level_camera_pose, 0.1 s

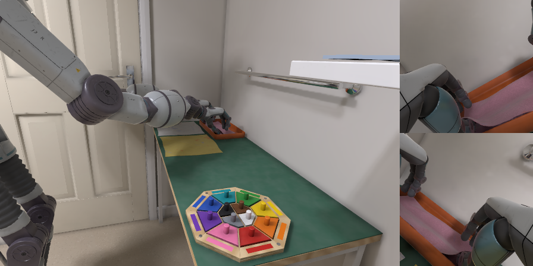R 121 343 1117, 41 87 27, 73 -49 47, 24, tips 21 35 153, 30 81 155, 6 79 154. L 68 346 1309, 46 87 19, -79 50 -35, 25, tips 21 -35 153, 30 -80 155, 6 -81 155. Base. Camera 1128, 1 31 95, 100 -3 0
R530586529541587527573451547024t500500500i500500500m500500500 L517587577546587519421550465025t500500500i500500500m500500500 B500500500

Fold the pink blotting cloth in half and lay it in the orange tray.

R530585529541587527573451547027t500499500i500501499m500503500 L517586577546587519421550465027t500502501i500498500
